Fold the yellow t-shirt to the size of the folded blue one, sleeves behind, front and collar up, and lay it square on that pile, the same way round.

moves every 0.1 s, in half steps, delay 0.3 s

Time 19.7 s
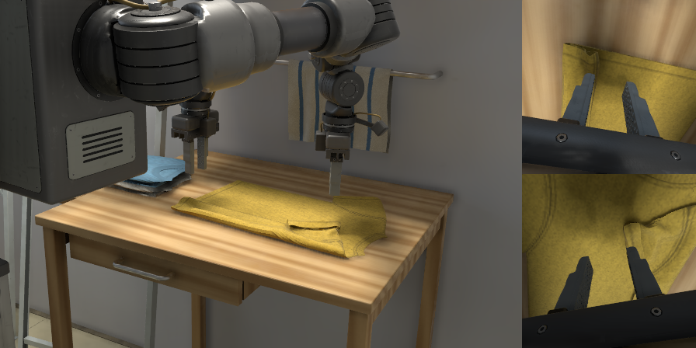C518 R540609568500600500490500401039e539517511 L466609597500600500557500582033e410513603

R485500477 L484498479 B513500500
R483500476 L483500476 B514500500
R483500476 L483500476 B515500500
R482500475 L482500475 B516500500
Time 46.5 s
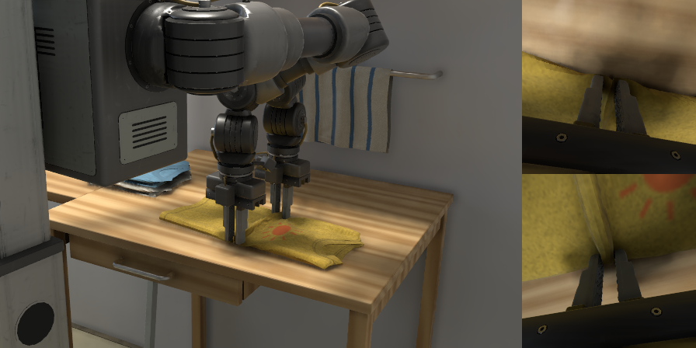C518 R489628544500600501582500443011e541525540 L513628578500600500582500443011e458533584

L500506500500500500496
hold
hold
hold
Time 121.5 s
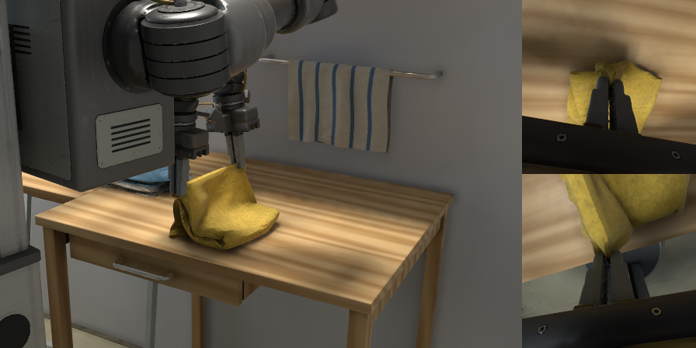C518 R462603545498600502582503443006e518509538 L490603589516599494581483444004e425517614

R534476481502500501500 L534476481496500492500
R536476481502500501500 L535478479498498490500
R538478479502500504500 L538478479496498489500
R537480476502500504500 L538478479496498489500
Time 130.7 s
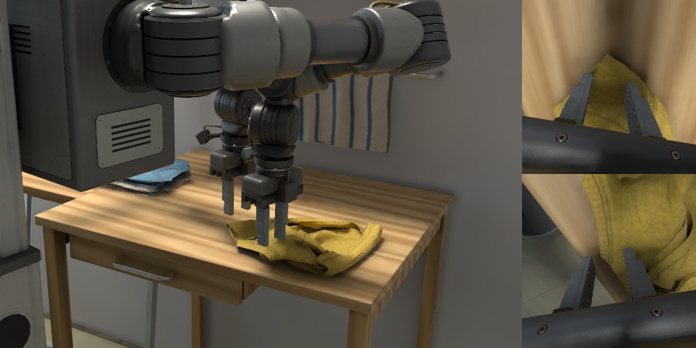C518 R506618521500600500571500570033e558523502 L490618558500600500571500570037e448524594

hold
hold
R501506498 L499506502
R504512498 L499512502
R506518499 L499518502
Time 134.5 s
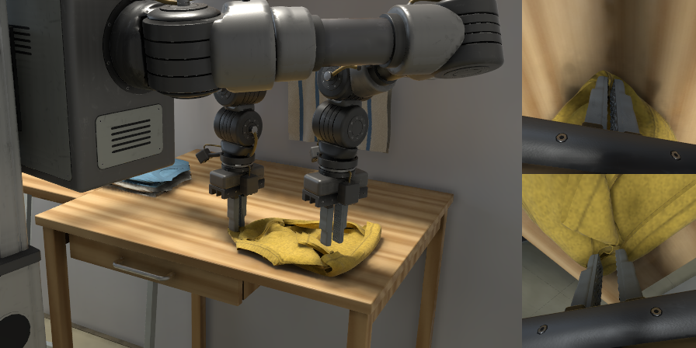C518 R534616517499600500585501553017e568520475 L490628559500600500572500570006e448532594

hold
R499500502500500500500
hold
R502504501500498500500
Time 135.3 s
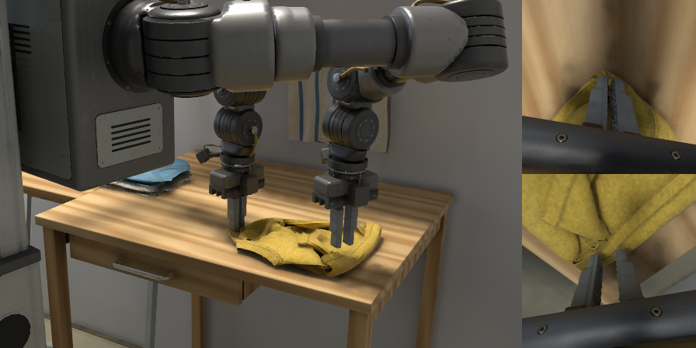C518 R538617517500600500586500551017e569521472 L490628559500600500572500570006e448532594

R518530512500486500500
R517526511500488500500
R514522511500490500500
R509518508501492498500
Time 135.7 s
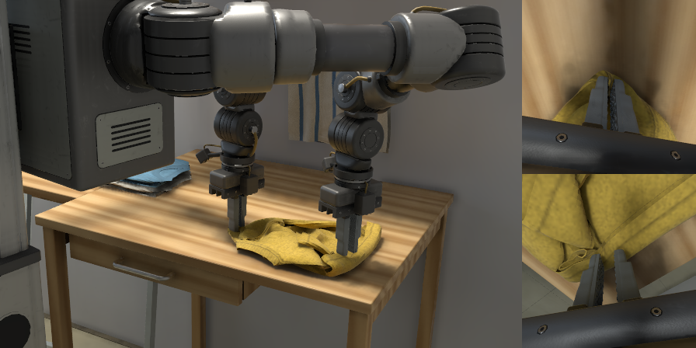C518 R541622519500600500581500559014e568524474 L490628559500600500572500570006e448532594

R505512504501496498497
R502510501500498500496
R500510500500500500509
R500510500500500500500 L494502501
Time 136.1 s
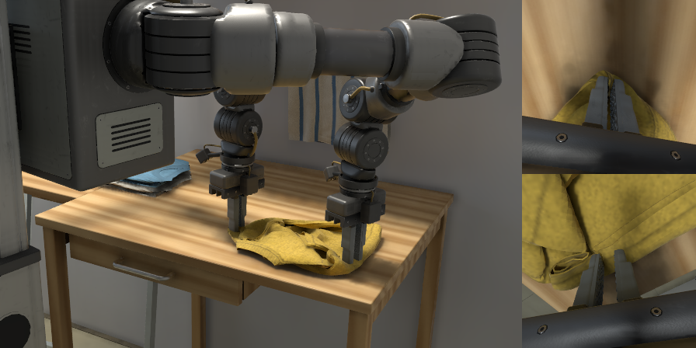C518 R544627521500600500576500564014e568527475 L490628559500600500572500570006e448532594

L487498503
L482492506
L477486509
L473482511
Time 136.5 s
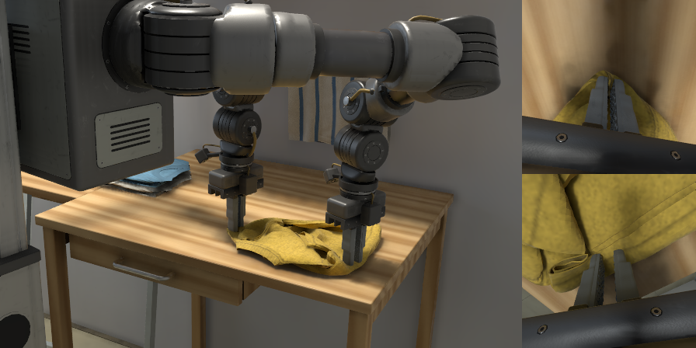C518 R544627521500600500576500565013e568527475 L489628559500600500572500570005e448532594

L470480514
L469480513
L466482513
L464484512
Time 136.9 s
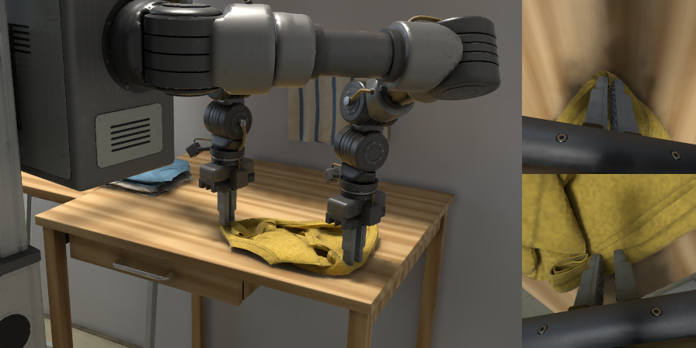C518 R544627521500600500576500565013e568527475 L484625561500600500572500570005e444530598

L463486514
L465488515e480482522
L467492515
L470494512
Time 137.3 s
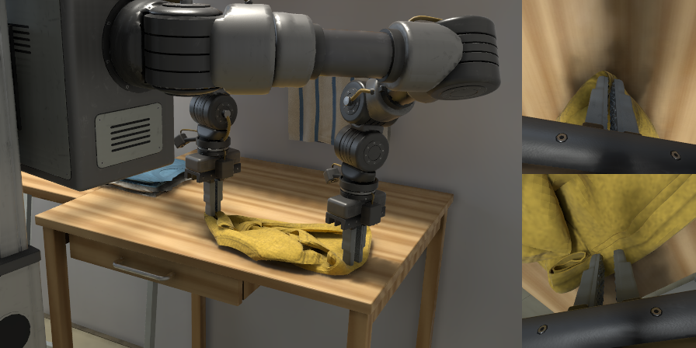C518 R544627521500600500576500565013e568527475 L476621563500600500572500570005e439527603

L473496511
L474498510
L477498509
L485498506
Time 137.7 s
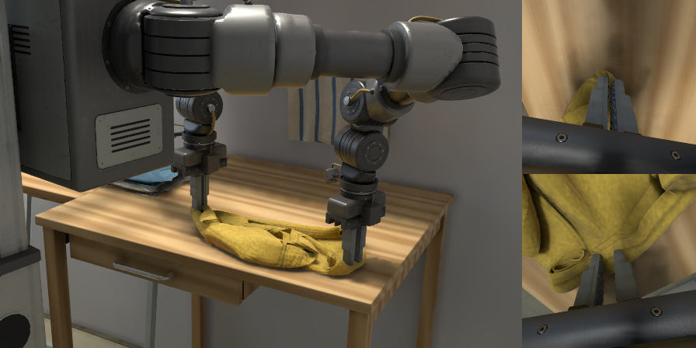C518 R544627521500600500576500565013e568527475 L469619566500600500572500570005e435525608

L495500503
hold
hold
hold
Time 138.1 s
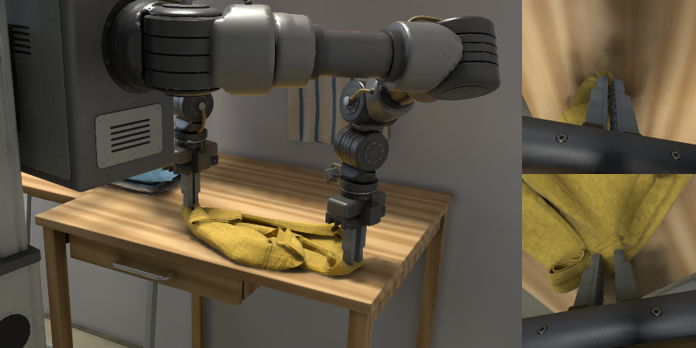C518 R544627521500600500576500565013e568527475 L465619568500600500572500570005e431524611

hold
hold
hold
hold
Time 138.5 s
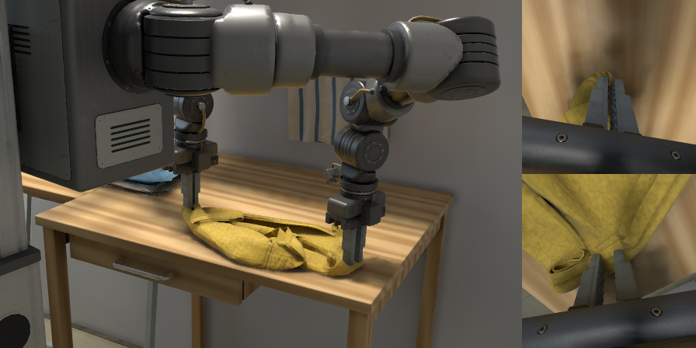C518 R544627521500600500576500565013e568527475 L465619568500600500572500570005e431524611

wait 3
R498492499500500500503
R498476499500500500505
R500466500
R498462499
R486472499
R474482500500500500503
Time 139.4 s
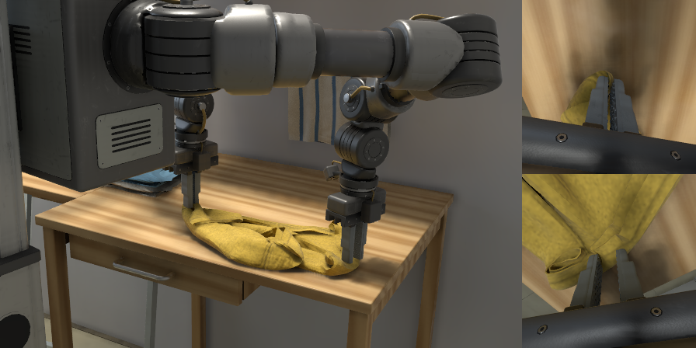C518 R544625521500600500576500565018e568526474 L465619568500600500572500570005e431524611

R462488500
R454488499
R450486498e493490528
R446486497500500500504e491488534
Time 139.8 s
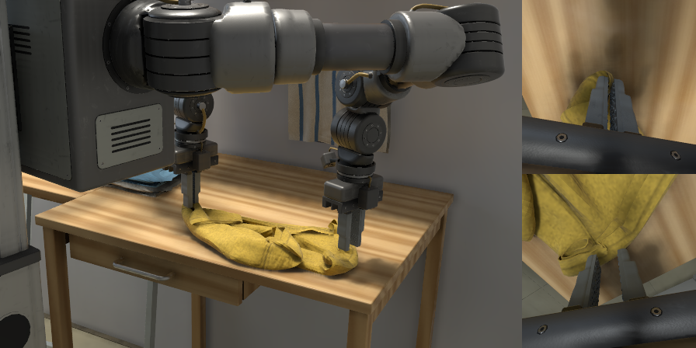C518 R541619521500600500576500565021e568523474 L465619568500600500572500570005e431524611

R440488498e488494540
R437492498500500500503e485496547
R437494498
R437496498
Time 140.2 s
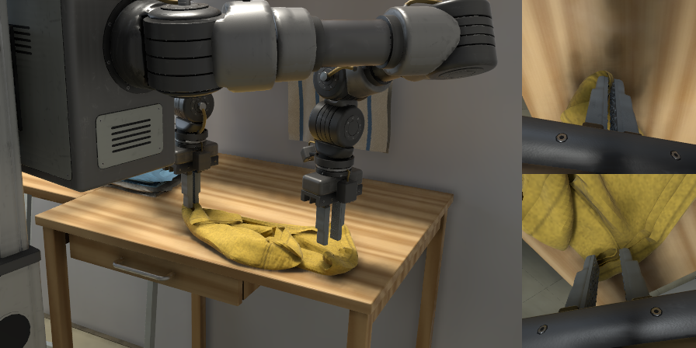C518 R531616521500600500576500565025e567521480 L465619568500600500572500570005e431524611

R438500496
R442502499499500502504
R447504498
R452506499
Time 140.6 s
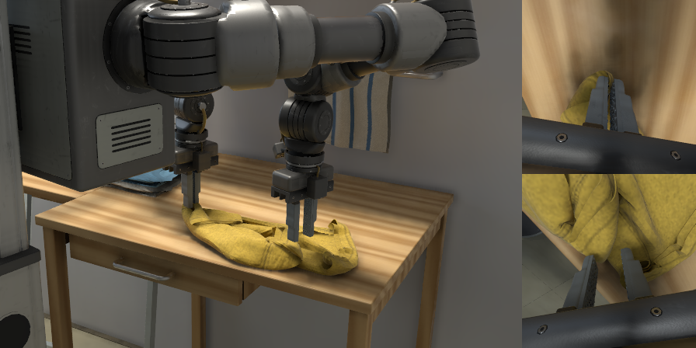C518 R518615520500600500576500565028e563520490 L465619568500600500572500570005e431524611

R458506497
R466504498e473496543
R480502499e484486526
Re494492511
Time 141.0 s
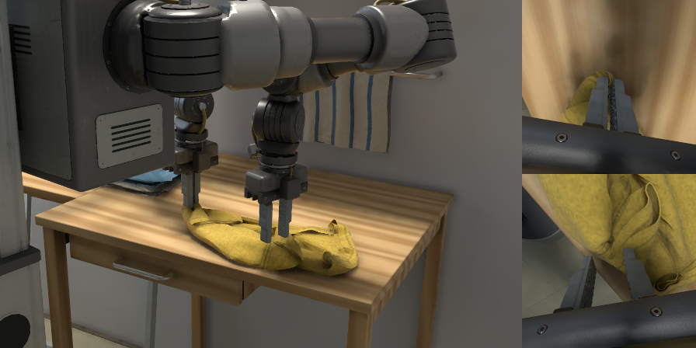C518 R507616520500600500576500565032e558522501 L465619568500600500572500570005e431524611

hold
hold
R500500497
hold
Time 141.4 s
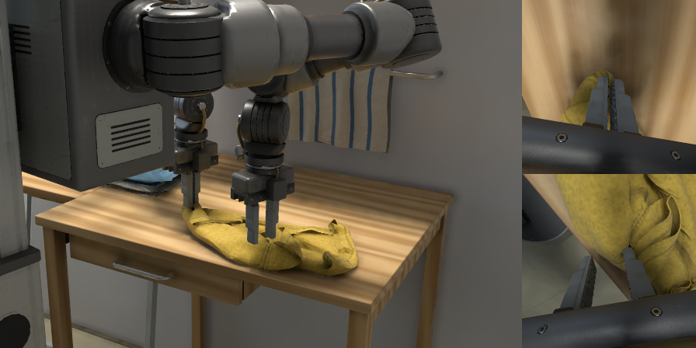C518 R502616520500600500576500565032e555521507 L465619568500600500572500570005e431524611

hold
R500504500
R503510500
R503518500
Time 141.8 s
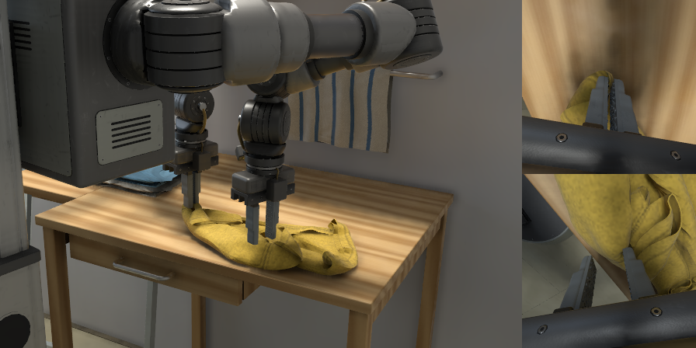C518 R502616520500600500576500565032e555521507 L465619568500600500572500570005e431524611

R504522498
R504526498
R504528498
R503528497
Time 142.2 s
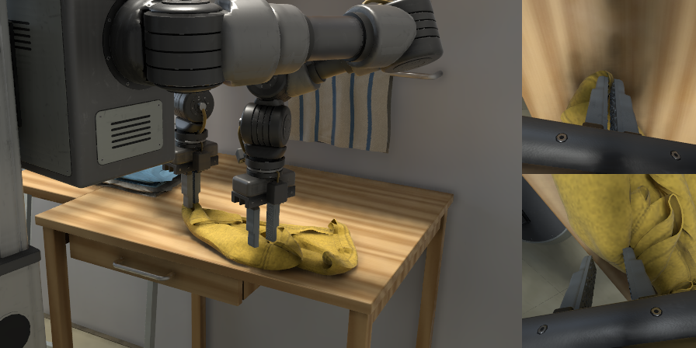C518 R502618520500600500576501565032e555523506 L465619568500600500572500570005e431524611

R504526498501500498497
R504522498501500498509
R503518500
R501512498
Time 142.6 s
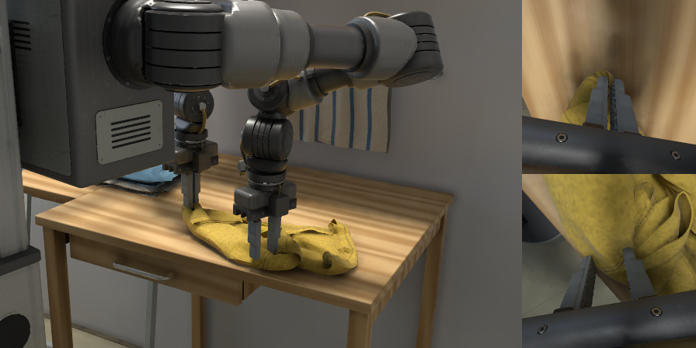C518 R503624519500600500576500565032e556529505 L465619568500600500572500570005e431524611

hold
R501508498
hold
L500500500
